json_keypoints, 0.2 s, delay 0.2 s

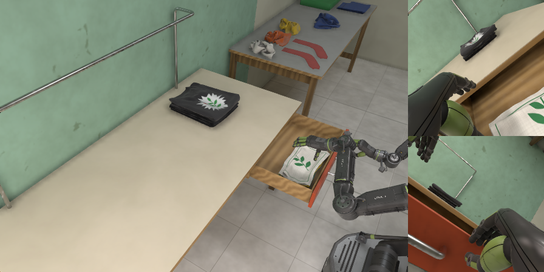R 388 -236 763, 80 0 -60, 60 0 80, 17, tips 15 29 124, 21 59 126, 4 63 125, -12 64 121, -28 56 109. L 550 20 866, 34 -3 -94, -94 8 -34, 96, tips 15 12 123, 21 -104 125, 4 -107 125, -13 -107 121, -28 -104 102. Base. Camera 318 1361 1968, 41 -66 -63, -84 -55 3
{"right": {"points": [292.0, -236.3, 835.8, 376.5, -235.8, 748.6, 398.7, -235.8, 778.0], "thumb": [15.2, 29.1, 124.4], "index": [20.7, 59.3, 125.6], "middle": [3.7, 62.5, 125.4], "ring": [-12.3, 63.7, 121.4], "little": [-27.7, 56.2, 109.3]}, "left": {"points": [508.7, 23.2, 979.1, 495.5, 24.3, 846.5, 604.1, 15.0, 886.4], "thumb": [15.0, 12.0, 123.1], "index": [21.3, -104.5, 124.7], "middle": [4.0, -106.6, 125.1], "ring": [-12.6, -106.7, 121.4], "little": [-28.1, -104.4, 102.2]}, "base": [0.0, 0.0, 0.000]}

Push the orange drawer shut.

{"right": {"points": [292.0, -236.8, 809.9, 383.4, -236.6, 731.4, 395.9, -236.5, 748.8], "thumb": [15.3, 37.2, 124.4], "index": [20.7, 50.2, 125.7], "middle": [3.8, 54.4, 125.5], "ring": [-12.3, 55.6, 121.5], "little": [-27.8, 52.7, 109.3]}, "left": {"points": [508.9, 23.4, 979.0, 495.8, 24.5, 846.3, 604.3, 15.2, 886.3], "thumb": [15.0, 12.1, 123.3], "index": [21.3, -106.3, 124.7], "middle": [4.1, -106.7, 125.1], "ring": [-13.0, -106.0, 121.8], "little": [-27.7, -104.2, 101.7]}, "base": [-0.3, -0.1, 0.000]}
